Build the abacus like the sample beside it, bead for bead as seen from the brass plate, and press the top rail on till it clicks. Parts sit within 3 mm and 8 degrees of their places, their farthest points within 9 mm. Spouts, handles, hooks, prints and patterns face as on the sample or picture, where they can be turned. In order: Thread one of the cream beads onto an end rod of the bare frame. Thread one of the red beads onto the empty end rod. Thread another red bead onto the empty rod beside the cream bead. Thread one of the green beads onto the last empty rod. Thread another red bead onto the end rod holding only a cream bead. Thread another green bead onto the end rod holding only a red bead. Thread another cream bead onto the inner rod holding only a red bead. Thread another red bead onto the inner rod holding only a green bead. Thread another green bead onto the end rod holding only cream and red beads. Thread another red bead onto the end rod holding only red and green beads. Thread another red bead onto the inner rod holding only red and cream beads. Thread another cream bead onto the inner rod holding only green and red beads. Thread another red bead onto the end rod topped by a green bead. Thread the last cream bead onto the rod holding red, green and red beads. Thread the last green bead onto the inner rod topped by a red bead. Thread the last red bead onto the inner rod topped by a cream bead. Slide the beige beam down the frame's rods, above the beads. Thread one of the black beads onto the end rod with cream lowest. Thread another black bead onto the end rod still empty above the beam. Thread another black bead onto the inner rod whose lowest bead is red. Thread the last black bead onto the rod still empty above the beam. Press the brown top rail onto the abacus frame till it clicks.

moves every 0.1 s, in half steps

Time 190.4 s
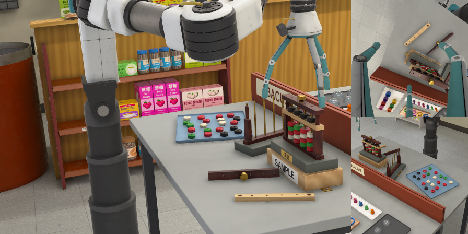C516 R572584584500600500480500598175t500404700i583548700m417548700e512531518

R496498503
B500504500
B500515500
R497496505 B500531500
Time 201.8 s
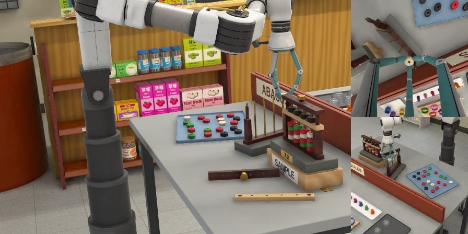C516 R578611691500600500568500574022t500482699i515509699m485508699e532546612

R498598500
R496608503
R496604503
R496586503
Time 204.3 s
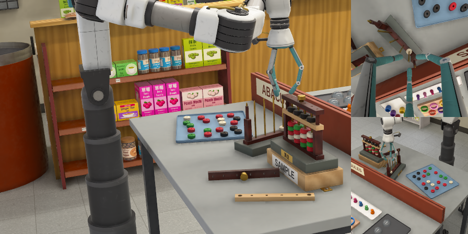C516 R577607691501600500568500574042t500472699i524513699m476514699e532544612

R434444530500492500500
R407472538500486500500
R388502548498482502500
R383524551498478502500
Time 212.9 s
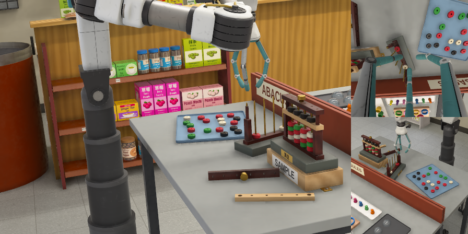C516 R551601692500600500534500594043t500472699i524514700m476514699e530542605

R475546628500512500500
R475558624500512500500
R476568618500512500500
R477576616502512500500e501540599
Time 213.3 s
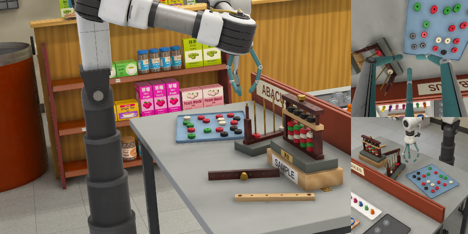C516 R548610713500600499540501592043t500472699i524514700m476514699e534548624

R478582609502512498500
R480586605502512498500
R481592601502512498500
R480596595502510500500
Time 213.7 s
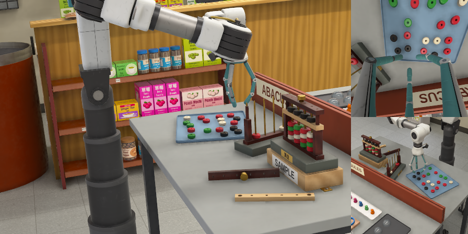C516 R545627733500600499547501588043t500472699i524514700m476514699e533555641

R484592582502508500500
R486582569502506498500
R490562550
R492544534
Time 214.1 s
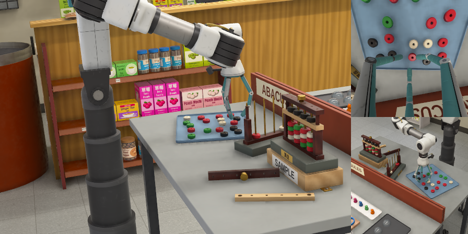C516 R543639744500600500550500587043t500472699i524514700m476514699e528562653

R495524517
hold
R496502503500500500500
hold
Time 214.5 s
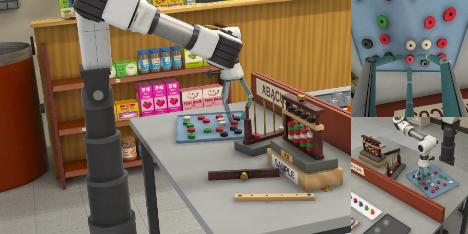C516 R542642746500600500550500586043t500472699i524514700m476514699e527564655

hold
hold
R500514502t500504500i495497499m504498500
R500528502
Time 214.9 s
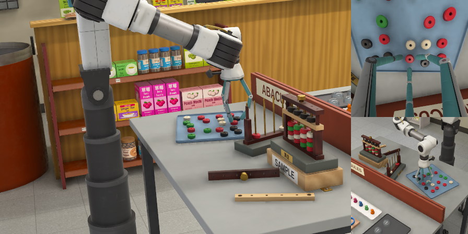C516 R543643746500600500550500586038t500474699i521513699m478513699e527564656

R498528502t500504500i496497500m504498500
R498516502t500504500i497498500m504497500
Rt500504500i497498500m504497500
Rt500504500i496498500m504498500
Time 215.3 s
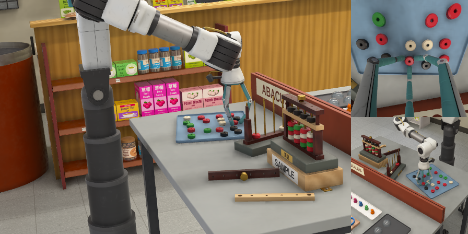C516 R543647746500600500550500586027t500479699i517510699m483510699e526566656

R498496502t500504500i497498500m504498500
R498488500t500500501i501500500m504498500
R499468496t500501499i498498499m502498499e511482492
R502444489t500507498i490494497m508495497e518472485
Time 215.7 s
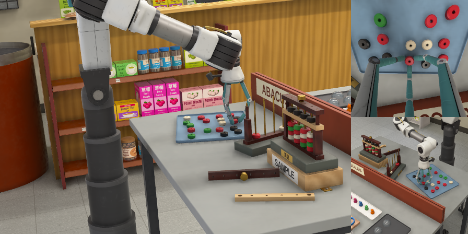C516 R543644746500600500550500586024t500480699i517510699m486508699e527565656

R512420474t500510496i486492495m510494496e525462467
R521404456e528456452
R528398436t500509498
R534396425t500508498i489491496m511495496
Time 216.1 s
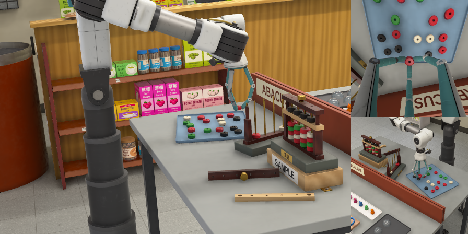C516 R547629738501600500550499586022t500482699i515510699m486508699e531558649

R536404415
R539410410
R542418403
R546426401
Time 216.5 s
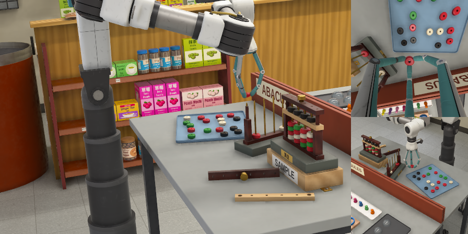C516 R553614722500600500550499586022t500482699i515509699m486508699e534551634

R547436395
R548444390e498460407
R550454388
R552464388
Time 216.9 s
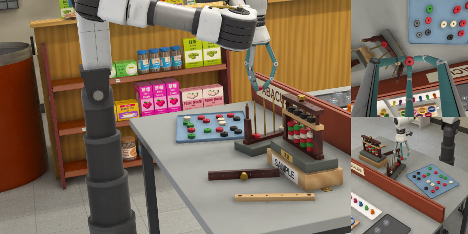C516 R562605704500600500550499586022t500482699i515509699m486508699e534545619

R547480395m510496497
R541492406
R530500430
R520504452
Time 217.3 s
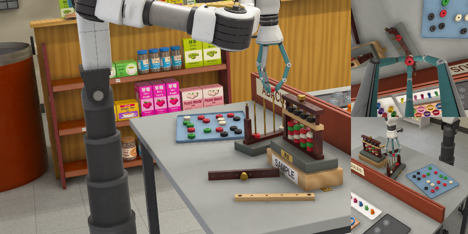C516 R568604689500600500550500586022t500482699i516509699m486508699e531542606

R510502476
hold
hold
R498498500
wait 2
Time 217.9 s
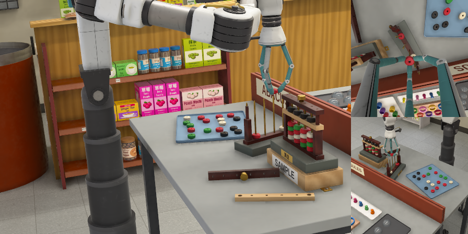C516 R570604686500600500550500586022t500482699i516509699m486508699e530542604

R496504503
R496510503
R496516503
R496522503
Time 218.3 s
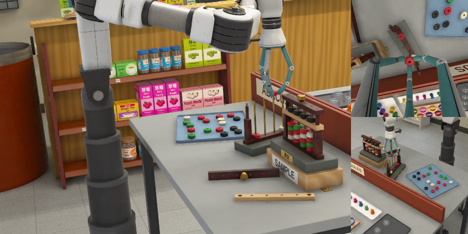C516 R570606686500600500550500586022t500482699i516509699m486508699e530543604

R498538502i488490495
R498556502
R498580500
R496600501e486542500
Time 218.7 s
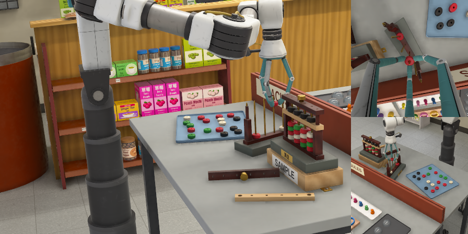C516 R570617686500600500550500586022t500481699i516509699m487508699e529547604

R498608500e486542502
R496606501
R498586502
R496562503i486491495
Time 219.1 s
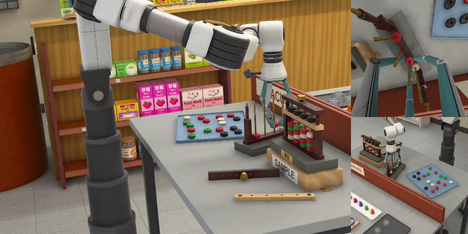C516 R570634686500600500550500586022t500481699i516509699m487508699e526554605

R498534502
hold
hold
hold
R498500500t500507498i489493496m507496498
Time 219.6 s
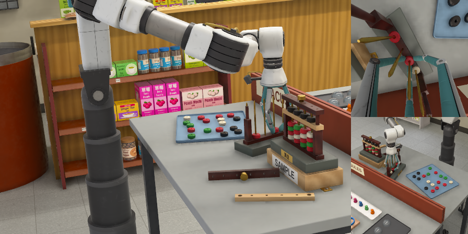C516 R570637686500600500550500586022t500481699i516509699m487508699e526556606

R498502500t500502499i496498499m502499499
Rt500499500i501500500m500501500
Rt500499500i501500500m499501500
R496494503t500498500i501501500m499501500
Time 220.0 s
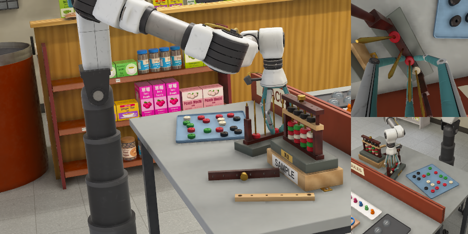C516 R570638686500600500550500586025t500480699i517510700m486509699e526556606

R496482503t500498500i502501500m498501500
R496454503t500494500i505503500m494503500
R498424500t500494500i506503500m492504500
R498394500t500496501
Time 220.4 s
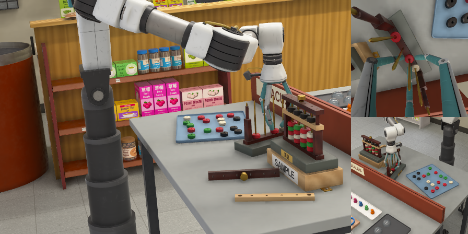C516 R570634686500600500550500586034t500475699i521512700m481511699e526554605

R498374500
R496366503t500499500m498501500e517440491
R494368503e517438495
R478390512
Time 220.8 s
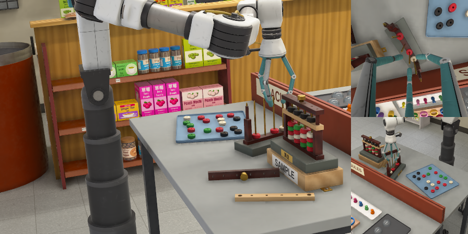C516 R570614686501600500550499586042t500472699i524514700m476514699e529545604

R455416522
R421452536
R394480547
R379508553
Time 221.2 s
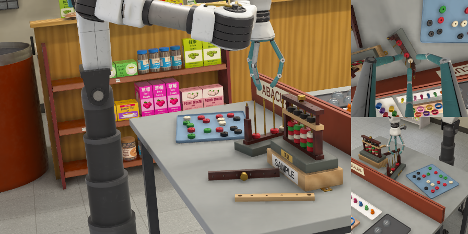C516 R562601690501600500550500586043t500472699i524514700m476514699e530542605

R375530554
R377548554
R381558553
R385568552
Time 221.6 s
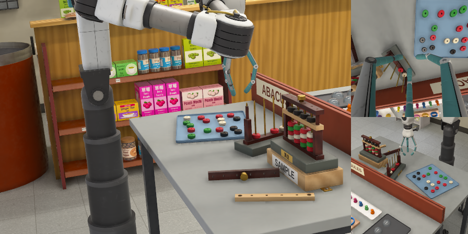C516 R539607700501600500550500586043t500472699i524514700m476514699e530548610

R389574550e492552536
R393582549
R396586546
R402592543
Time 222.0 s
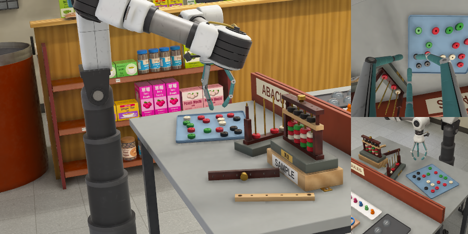C516 R522621708500600500550500586043t500472699i524514700m476514699e529558618

R406594541
R417592535
R430582530
R449564523
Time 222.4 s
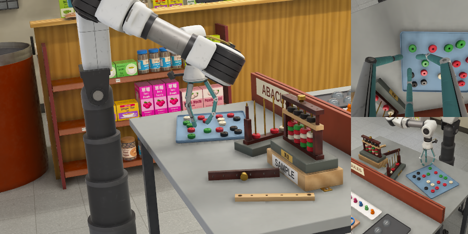C516 R508636714500600500550500586043t500472699i524514700m476514699e524569625

R466546516
R481526509
hold
hold
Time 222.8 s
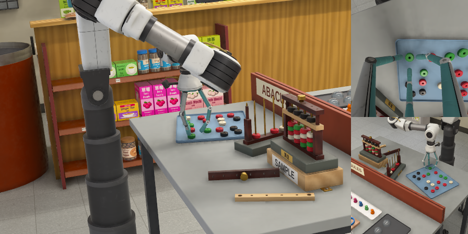C516 R503642716500600500550500586043t500472699i524514700m476514699e522573627

hold
R494514501t500502500i497499500m502499500
R490528502t500504500i496497500m504498500
R490528500i496497500
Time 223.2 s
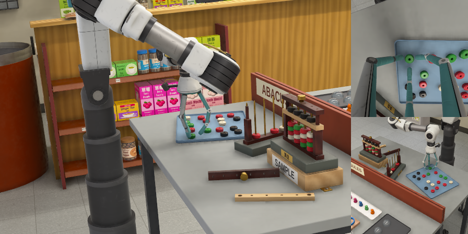C516 R503645716500600500550500586036t500475699i521512700m478513699e521574627

Rt500504500i496497500m503498500
Rt500504500i495498500m503498500
Rt500504500i495498500m503498500
R498496502t500504500i495498500m503498500
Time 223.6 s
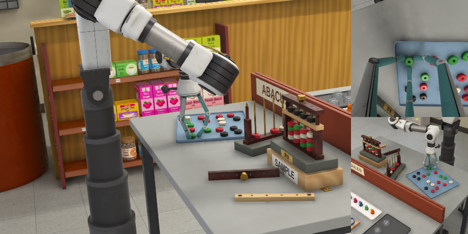C516 R502647716500600500550500586027t500480699i516510700m482510699e521575627

R498488502t500499501i500499500m503498501
R504468499t500498500m503498500
R511444494m504498500
R528418485m505497500
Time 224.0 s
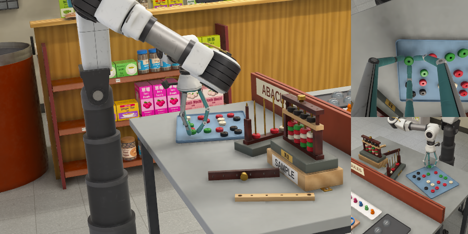C516 R504641715500600500550500586026t500478699i516509700m486508700e522574627

R544402474e531440468
R563396465i498499499m501499499
R574398457t500506498i491496497m506497497
R583406451t500510497i486493495m511494495
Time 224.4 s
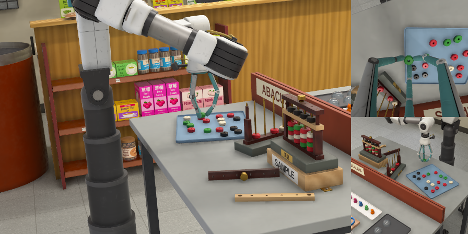C516 R514624709500600500550500586023t500479699i515509699m488507699e527564621

R588412448
R594420445i489492496m511494496
R598426445
R604434442
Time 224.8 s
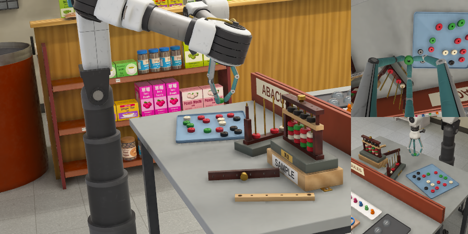C516 R530611700500600500550500586022t500479699i515509699m488506699e529553610

R605444439i489492496
R609456437
R611466436
R606480441
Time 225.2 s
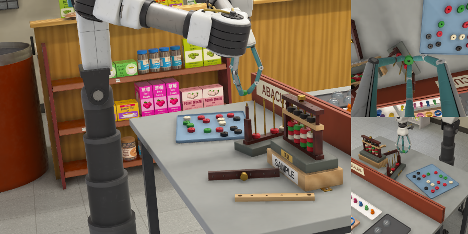C516 R549604689500600500550500586022t500479699i515509699m488506699e528545601

R592492448
R568500460
R548504471
R524502486
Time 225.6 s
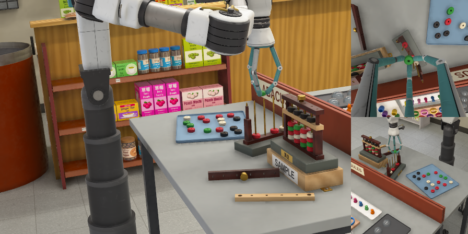C516 R561604682500600500550500586022t500479699i515509699m488506699e527543598

hold
hold
hold
R499504504i489491496m510495497
R499510506
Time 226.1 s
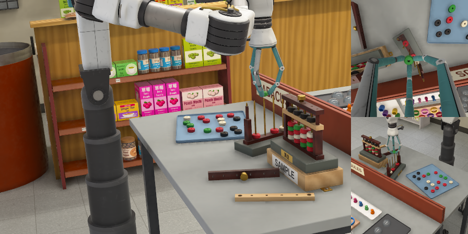C516 R562605681500600500550500586022t500479699i515508699m488507699e526543597

R499516506
R499522504
R498536502
R498554502t500510498i487491495m511494496e493518495
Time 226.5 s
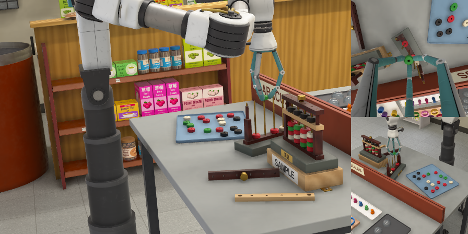C516 R562608682500600500550500586022t500479699i515508699m489507699e526545598

R498580502i487490495
R496600503
R496608501t500511497i486490495
R498604500m512493495
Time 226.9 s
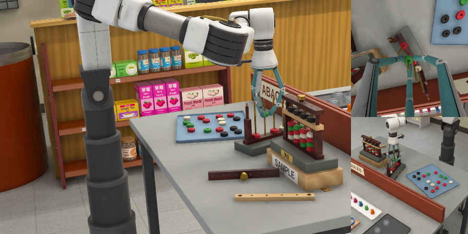C516 R562624682500600500550500586021t500479699i515508699m489507699e525551598

R498586500i485490494
R498564500
R498536502t500512496i485489494
Rm513493495
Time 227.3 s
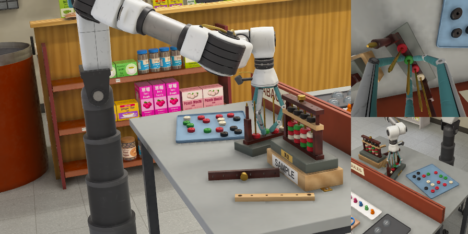C516 R562636682500600500550500586021t500479699i515508699m489506699e523556599

Ri484489494m513492495
R496498501
Rt500513496i483488493m514492494
hold
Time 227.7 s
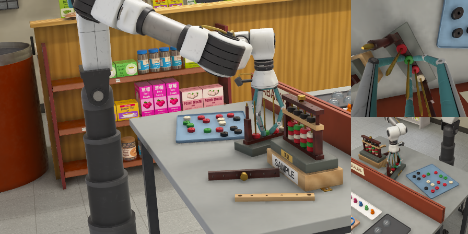C516 R562637682500600500550500586021t500479698i515508699m489507699e522557599

Rt500506498i491494497m507496497
R498500502t500499500i499500500m500499500
R498502502i501500500m499500500
R498502502500498500500t500499500i502501500m499501500
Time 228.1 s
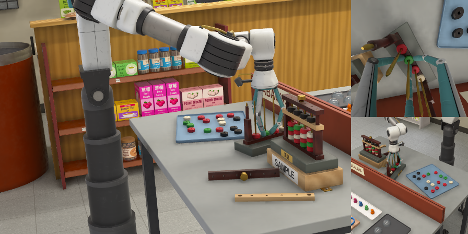C516 R562637682500600500550500586024t500478699i516509700m488507699e522557599

R498498500t500498500m498501500
R498490500t500497500i502501500m498501500
R498470500t500493500i507504500m490506500
R498440502t500495501
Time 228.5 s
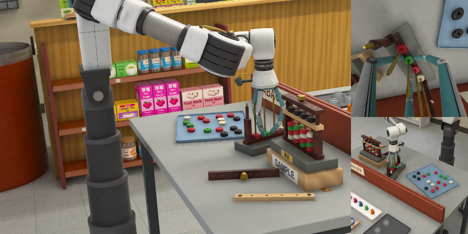C516 R562637682500600500550500587029t500475699i519510700m485508699e523557599

R496408503t500499501i504503500m493504501
R496382503e517444491
R498368502m499501500
R498364502
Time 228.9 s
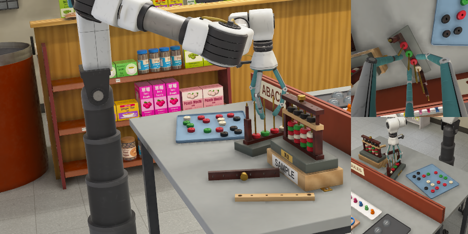C516 R562622682500600500550500587042t500472700i524514700m477514700e525549598

R490378512500502500500
R476402528m499500500
R457436554498506500500
R437470580498510502500
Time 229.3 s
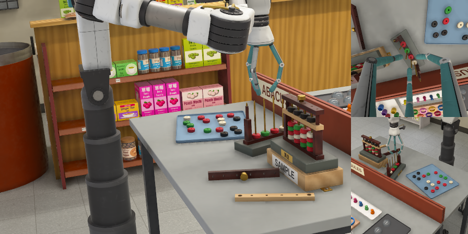C516 R559602685501600500551499586042t500472700i524514700m476514699e528542600

R426502598498514500500
R420532603500516500500
R422556601500516500500
R427574594502518500500
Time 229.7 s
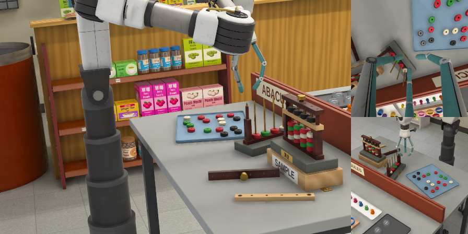C516 R547605702500600499558500581042t500472700i524514700m476514699e532547613

R430586589502518500500e497554567
R435594584502518500500
R439598580500518500500
R442604575500518500500
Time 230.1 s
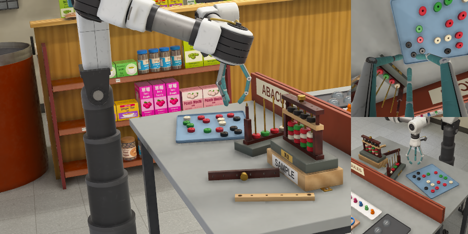C516 R538618714500600500565500576042t500472700i524514700m476514699e531556625

R446604566500516500500
R453598557502512500500
R463582543502508500500
R475560531
